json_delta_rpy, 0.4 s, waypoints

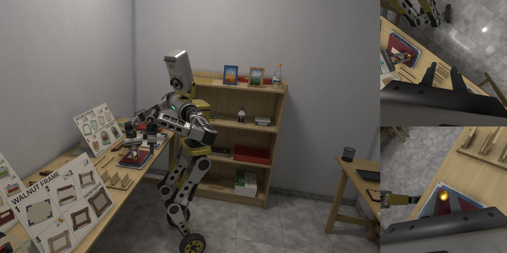R 382 105 69, -10 61 -79, 99 16 0, 24. L 338 368 237, -5 -26 -97, 19 95 -26, 36. Base. Camera 611 1634 846, -34 -88 -34, -94 34 6

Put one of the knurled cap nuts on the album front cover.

{"right": {"position": {"x": -0.4, "y": 5.1, "z": -12.3}, "rotation": {"roll": 0.1, "pitch": -0.1, "yaw": 0.0}, "grip": 0.00}}
